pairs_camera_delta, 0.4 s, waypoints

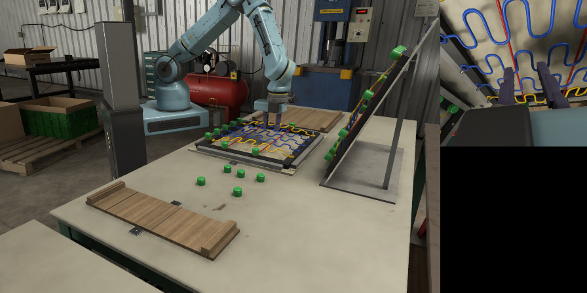R 192 -68 1041, 0 93 36, -85 -19 49, 32. Base. Camera 375, 0 -93 -36

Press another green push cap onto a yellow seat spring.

position x=-94 y=+45 z=-119 rotation rx=-0.1 ry=+0.1 rz=+0.1 | base forward=+0 left=+0 turn_left=+0.0
